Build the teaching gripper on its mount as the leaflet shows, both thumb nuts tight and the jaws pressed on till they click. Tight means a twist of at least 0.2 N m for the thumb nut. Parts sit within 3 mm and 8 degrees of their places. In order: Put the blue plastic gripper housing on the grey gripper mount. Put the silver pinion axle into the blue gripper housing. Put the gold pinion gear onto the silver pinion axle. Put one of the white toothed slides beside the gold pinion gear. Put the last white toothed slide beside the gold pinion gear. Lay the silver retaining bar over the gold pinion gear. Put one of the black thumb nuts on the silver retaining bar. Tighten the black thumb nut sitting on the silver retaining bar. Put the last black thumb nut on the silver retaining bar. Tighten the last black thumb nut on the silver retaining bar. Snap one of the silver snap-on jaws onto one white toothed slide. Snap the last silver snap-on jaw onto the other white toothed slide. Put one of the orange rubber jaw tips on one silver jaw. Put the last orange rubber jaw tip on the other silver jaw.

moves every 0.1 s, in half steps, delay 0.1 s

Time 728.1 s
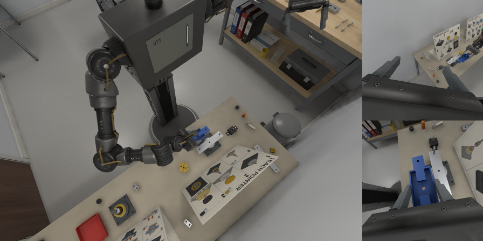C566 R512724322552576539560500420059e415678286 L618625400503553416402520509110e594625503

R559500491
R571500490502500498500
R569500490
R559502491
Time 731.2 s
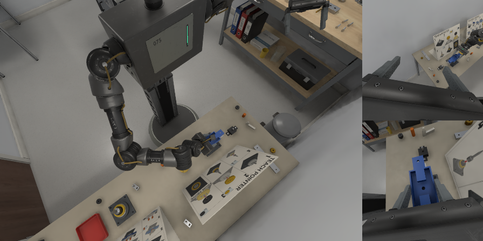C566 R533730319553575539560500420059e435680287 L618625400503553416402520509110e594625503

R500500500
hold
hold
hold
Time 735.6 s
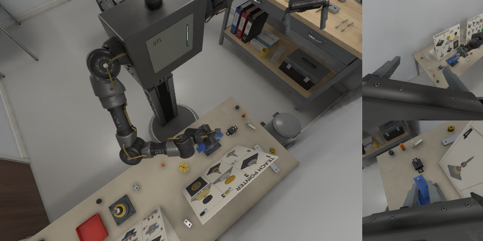C566 R541726324562574525537500407026e439687295 L618625400503553416402520509110e594625504

R549510530500542498500
R546516528500542498500
R546522528500542498500
R544522529500542498500
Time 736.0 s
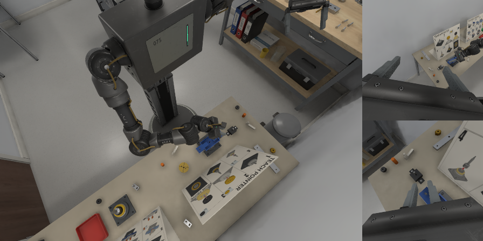C566 R551727330567574506509500400026e445694307 L618625400503553416402520509110e594625503

R542522529500542498500
R540520527498540498500
R536518521498534498500
R530516518498530498500
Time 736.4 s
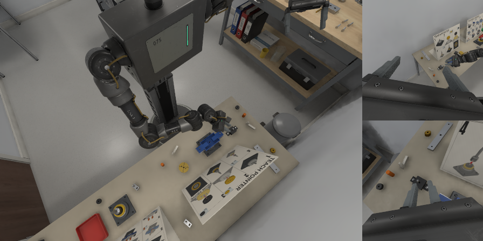C566 R561732337567573485477501403026e453696315 L618625400503553416402520509110e594625503

R521512512498522498500
R515506509498514498500
R506502504500508500500
R502500500
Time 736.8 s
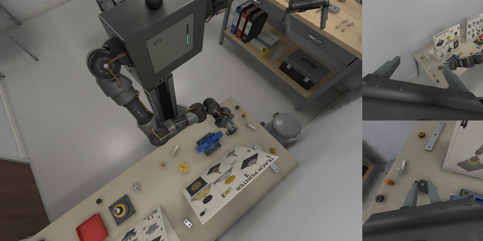C566 R566735340564572474462500408026e463693317 L618625400503553416402520509110e594625503

hold
hold
R506510498
R514522495
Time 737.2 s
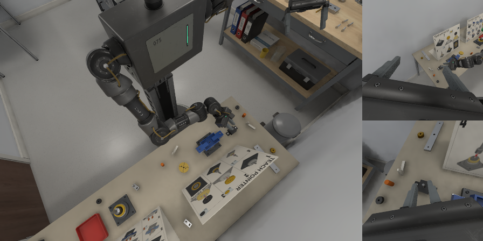C566 R566735340563572473460500408026e464693318 L618625400503553416402520509110e594625503

R516528495
R514528495498500500500
R510526495e503504512
R506520498
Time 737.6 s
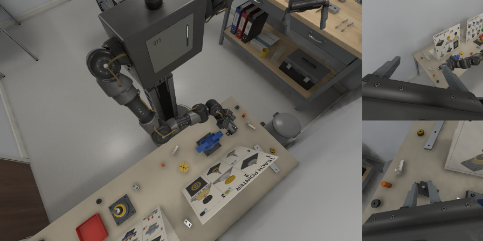C566 R569740339563572472460500408026e466693320 L618625400503553416402520509110e594625504

hold
R500502500
hold
R500500500500498500474
hold
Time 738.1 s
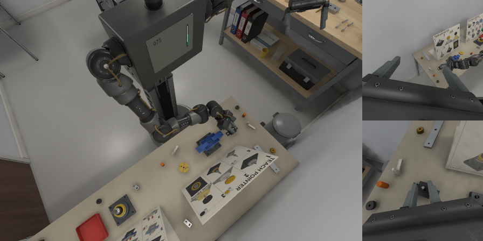C566 R570742339563572472460500408026e466693321 L618625400503553416402520509110e594625503

hold
hold
hold
hold
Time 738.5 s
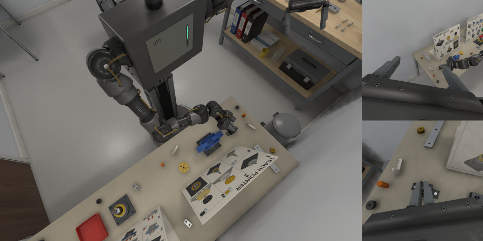C566 R570742339564572473461500408007e466694321 L618625400503553416402520509110e594625503

hold
hold
R498484498
R496466496
R485448491500498500500
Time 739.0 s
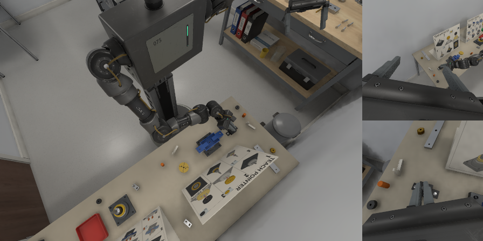C566 R570742339563572473461500408007e466693321 L618625400503553416402520509110e594625503

R473438484500496500500
R454436474500492500500
R437438465500488500500
R424442458500484500500
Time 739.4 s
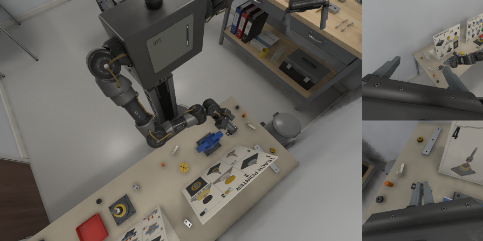C566 R563729335564572475465500406007e460693315 L618625400503553415402520509110e594625503

R420452454502484500500e396544532
R420472454500484500500e400548560
R420496454500484500500e411540563
R426514458500486500500e425524540
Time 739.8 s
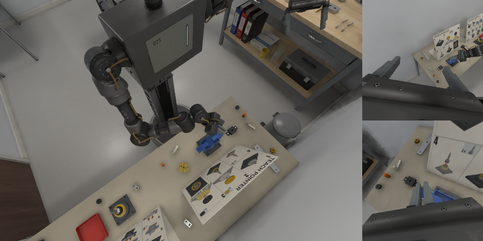C566 R548720327567572483476500403007e441701319 L618625400503553416402520509110e594625504

R435526461500488500500e435510511
R449530470500490500500e447500494
R462528477500492500500
R477522486500494500500
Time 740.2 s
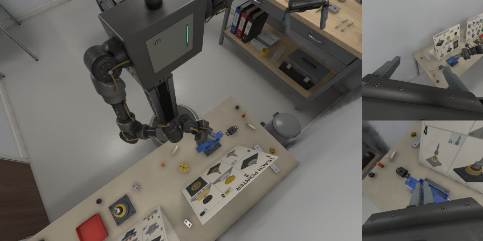C566 R536725319568572489484500401007e427704323 L618625400503553416402520509110e594625504

R487518493
R494512498
hold
R500500500
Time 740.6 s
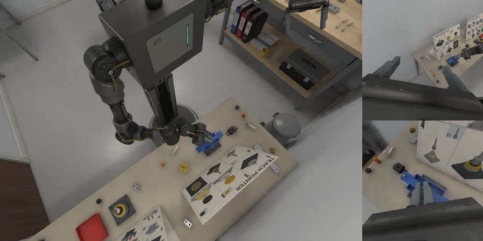C566 R533728318569572490486500401007e422703322 L618625400503553416402520509110e594625503

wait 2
R500502500
R502506500
R502510500
R500508500
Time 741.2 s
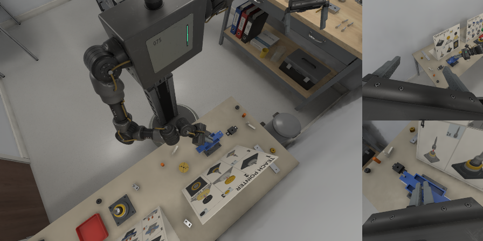C566 R533729318569572490485500401007e422703322 L618625400503553416402520509110e594625504

R498508500
R498508500
R500508500
R500508498
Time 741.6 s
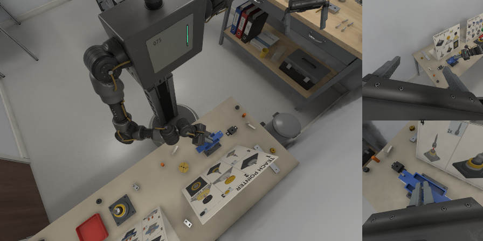C566 R533731318569572490486500401007e421703323 L618625400503553416402520509110e594625504

R500510498
R500510500
R500510500
R500508500
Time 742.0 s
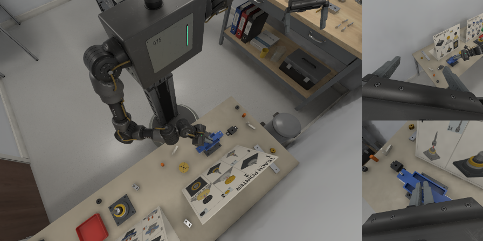C566 R533733318569572490486500401007e421703323 L618625400503553416402520509110e594625504

hold
R500502500
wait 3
R500500500500500502510
hold
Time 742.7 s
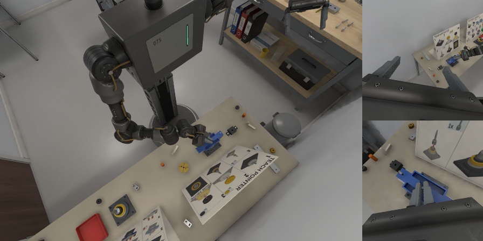C566 R533733318569572490485500401007e420704323 L618625400503553416402520509110e594625504

hold
hold
hold
hold
R500484500
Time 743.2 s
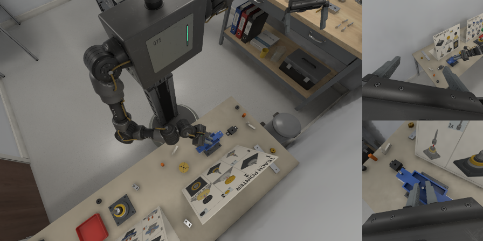C566 R533733318568573490485500401017e421704323 L618625400503553416402520509110e594625504

R500468500
R502454500e521498492
R500450500e527498490
R500454500
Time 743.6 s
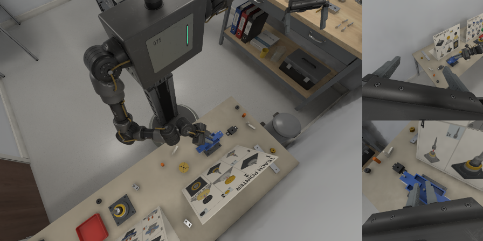C566 R533727318568572490485500401017e423703322 L618625400503553416402520509110e594625504

R500466498
R500482498
hold
hold
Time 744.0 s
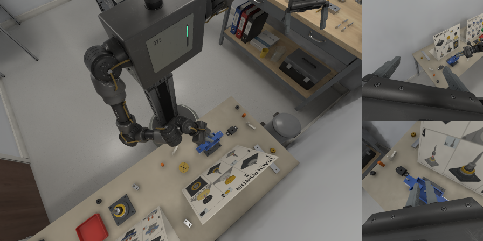C566 R533721318568573490485500401017e428702319 L618625400503553416402520509110e594625504

hold
B500500495
B500500481
L500500498 B500500464
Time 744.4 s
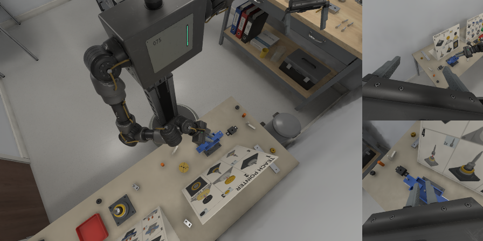C566 R532721317568573489484500401017e428702319 L618625399502553415402520510110e595625503

B500500454
L497500492 B500500456
R498500498 B500500468
B500500486
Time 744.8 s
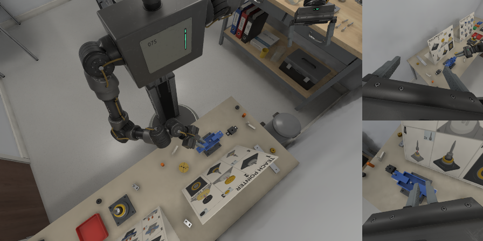C566 R520721309566573481472500404017e417702324 L615625378492554416405520522110e605625486

L503498510
L503500510
R502500502
hold
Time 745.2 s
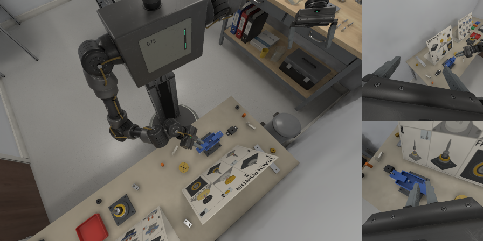C566 R519721309566573480471500404017e415702325 L615625378491553416405520523110e607625483

hold
hold
hold
R498500500
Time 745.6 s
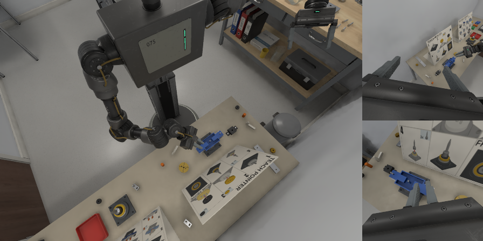C566 R519721308566573480471500404017e415702325 L614625377491553416405520523110e607625483

R489498493
R478498482
R463496469500500498500
R449498460
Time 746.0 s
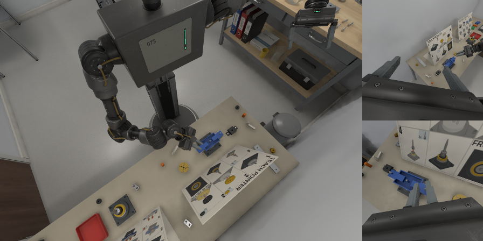C566 R516721307566573480471500404017e413701324 L615625377491553416405520523110e607625483

R436496451500500498500
R429494445
R427494442500500498500e426474480
R429494441
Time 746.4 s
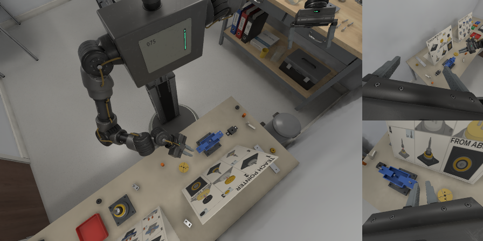C566 R503720296567572480471500404017e401697319 L614625377491553416405520523110e607625483

R438496451500500498500
R449496460
R464498473
R476498480
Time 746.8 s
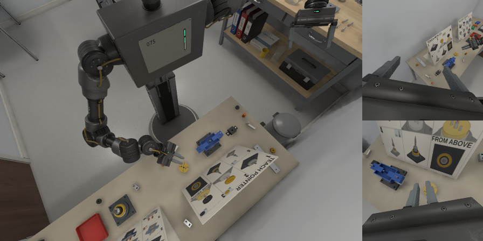C566 R491719287567571480471500404017e388692316 L614625377491553416405520523110e607625483

R489500489
R496500496
hold
hold
hold
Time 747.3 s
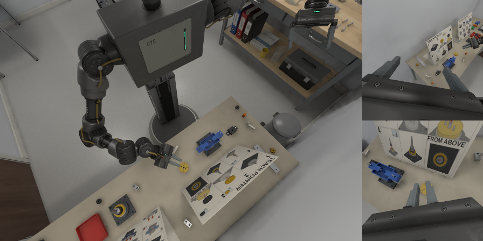C566 R489719285567571480471500404017e385690315 L614625377491553416405520523110e607625483

L502502500
L504504498498498502500
L508506495498496504500
L509510493498496506500e502510496
L513514491498496506500e502516494
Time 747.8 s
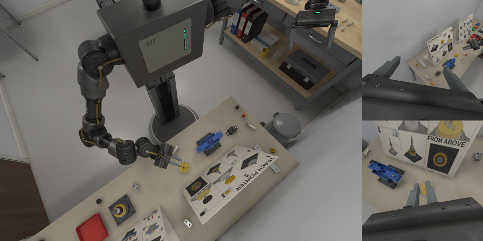C566 R489719285567571480471500404017e385690315 L616626377491553415404518521110e606625483

L517518489497494508500e500520496
L519522486495492510500e500520496
L523528484495492512500e500524494
L522530480495492512500e499526492
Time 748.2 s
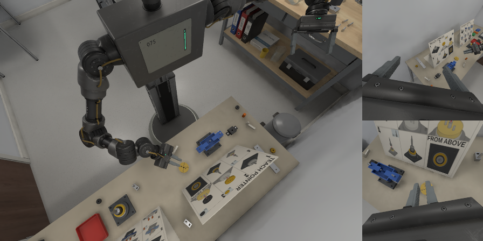C566 R489719285567571480471500404017e385690315 L619630374491550414402513517110e607629482

L524534478495490512500e501530488
L526542474495490514500e501530488
L526546470495488516500e503536482
L525552466497488516500e502536480
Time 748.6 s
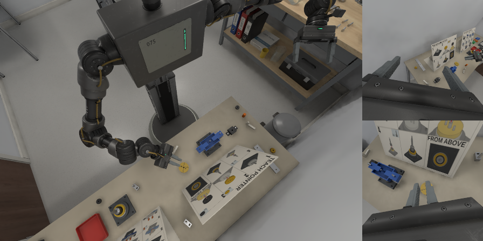C566 R489719285567571480471500404017e385690315 L624638369492547412401503511110e607634480

L523556462497488516500e504538476
L519562456497490518500e504538474
L516568453497490518500e504540470
L514570449499488518500e505538463
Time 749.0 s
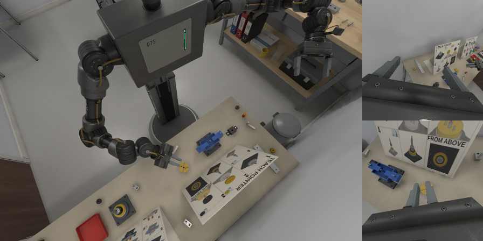C566 R489719285567571479471500404017e385690315 L628649361493544411400491503110e608641475

L508574443501490516500e507538459
L501578440503490516500e506538455
L497580436503492516500e508534451
L493580434505492514500e508530449
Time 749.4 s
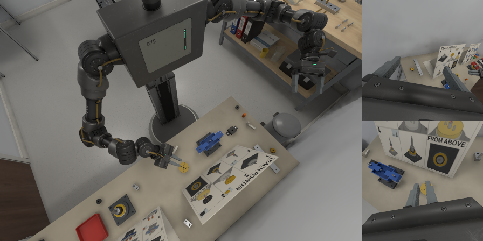C566 R489719285567571479471500404017e385690315 L630665350494545411402480496110e609649467

L489582435507492511500e510526447
L483582435509494509500e510520445
L479580435511496507500e511516441
L477576438512496503500e511512441
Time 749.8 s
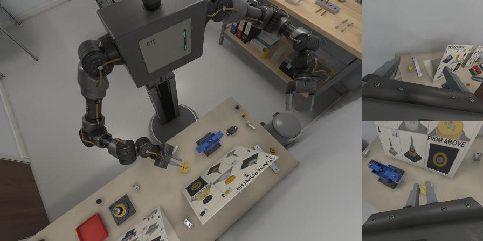C566 R489719285567571479471500404017e385690315 L628679338494548412404473492110e611654456

L477576440512496501500e511508441
L477570444512496499500e509504441
L478566450514496497500e509500441
L480562455514498495500e510496443
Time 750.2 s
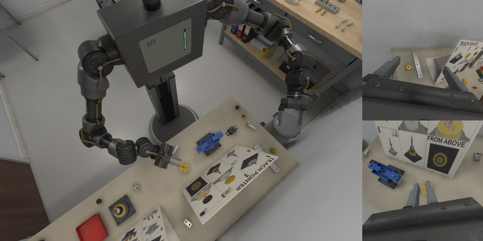C566 R489719285567571479471500404017e385690315 L623696324496556417405473487110e613656444

L485558461513498493500e510492445
L489552465513498491500e508488447
L494546470513498489500e508486451
L498540474511500487500e508484453
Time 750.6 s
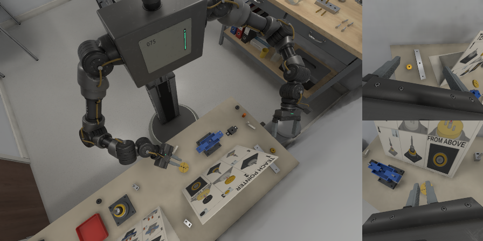C566 R489719285567571479471500404017e385690315 L620707316500564423404479483110e615655433

L502534480511500487500e507484459
L507530483509498487500e505482463
L507526485509498487500e503486466
L509520489507498487500e504484472
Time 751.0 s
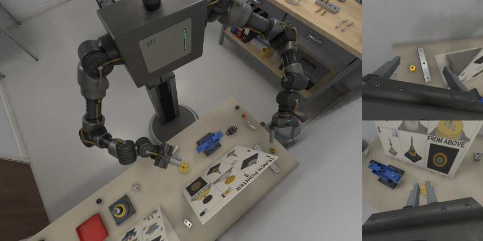C566 R489719285567571480471500404017e385690315 L621714312506569427402489481110e616651424

L509514491507498489500e504484476
L512512495505500492500e504486480
L510510495505500492500e503490484
L508506497e501492488
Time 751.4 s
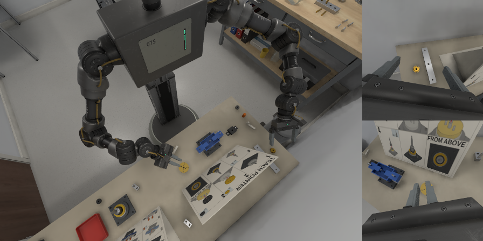C566 R489719285567571480471500404017e385690315 L622717310511571430402496481110e617649419

L506502498502498496500e501492492
hold
hold
L500500500
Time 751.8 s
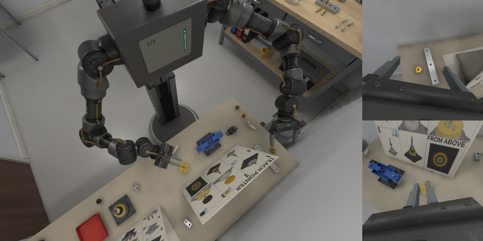C566 R489719285567571480471500404017e385690315 L624718310514572432402500480110e617647417

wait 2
L500516500500500500460
L500534500500500500460
L498556500500502500460
L498570500500502500460
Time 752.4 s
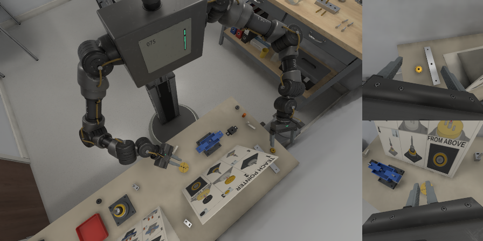C566 R489719285567571480471500404017e385690315 L624723310514572432402500480092e616649417

L500574502500500498465
L500570502
L500556502
L498538500500500500500
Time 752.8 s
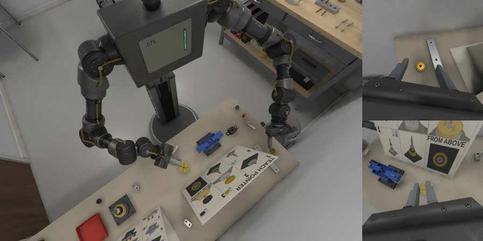C566 R489719285567571480471500404017e385690315 L624736310514572432402500480070e613656414

L500520500
hold
hold
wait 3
L501510492
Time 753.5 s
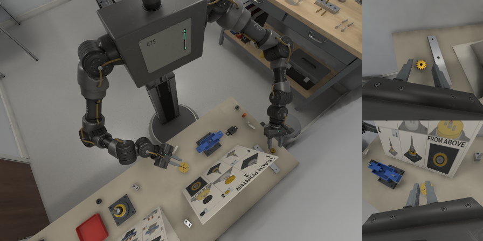C566 R489719285567571480471500404017e385690315 L624741310514572432402500481049e611659412

L505520486
L505528482
L503528484
L501526490
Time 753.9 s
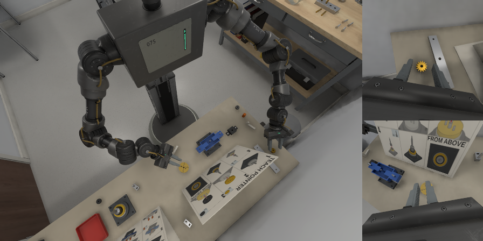C566 R489719285567571480471500404017e385690315 L624744308514572432402500481049e609661409

L502520496
hold
hold
hold
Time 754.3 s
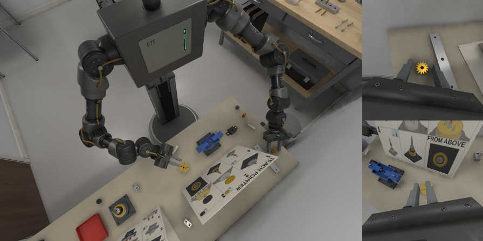C566 R489719285567571480471500404017e385690315 L625748306514572432402500481049e607664406

L500500500500500500460
L500500500500500500460
L500500500500500500460
L500500500500500500464
hold
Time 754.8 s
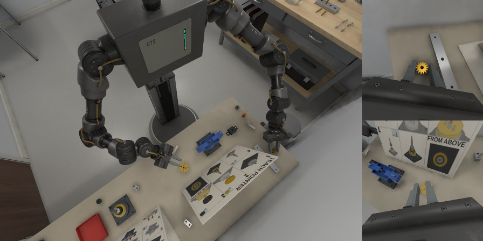C566 R489719285567571480471500404017e385690315 L625748306514572432402500481031e607664406

hold
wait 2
L492486505
L483472509500502500500
L461464519500506500500
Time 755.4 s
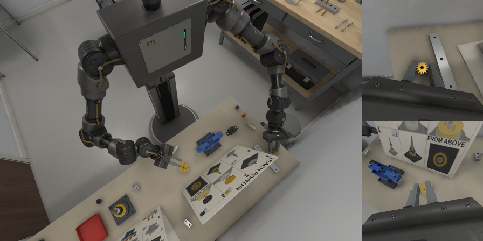C566 R489719285567571480471500404017e385690315 L624747307514572432402500481030e607663407

L438468529500510500500
L413474539500512502500
L399476542500514502500
L391478539500516500500
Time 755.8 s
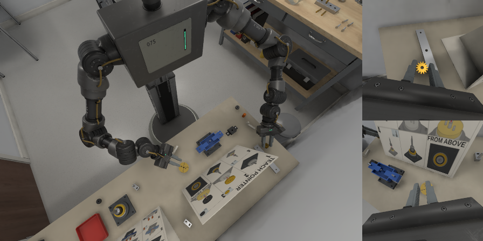C566 R489719285567571480471500404017e385690315 L610741313509572431401500487030e611660415

L386478533500518500500
L384478529500518500500
L383476521500516502500
L381478516500516500500
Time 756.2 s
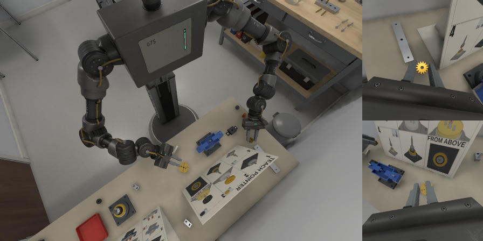C566 R489719285567571480471500404017e385690315 L588736320501572431400500499030e612660421

L380478510500518500500e491512483
L380478504500518500500e488514471
L381476497500516500500e485518463
L383478493500516502500e478522454
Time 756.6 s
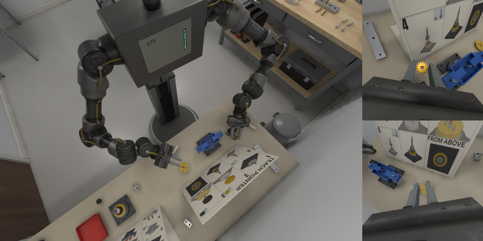C566 R489719285567571480471500404017e385690315 L564731321493572431401501510030e610662419

L389480489500516502500e474522448
L398482484500514500500e471522444
L408484483500512500500e471520444
L426488484500510500500
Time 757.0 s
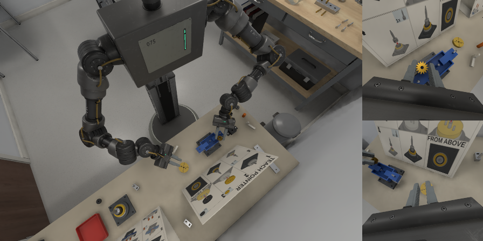C566 R489719285567571480471500404017e385690315 L542728319486572432402500520030e605667408

L445494486500508500500
L465502491500506500500
L480508496
hold
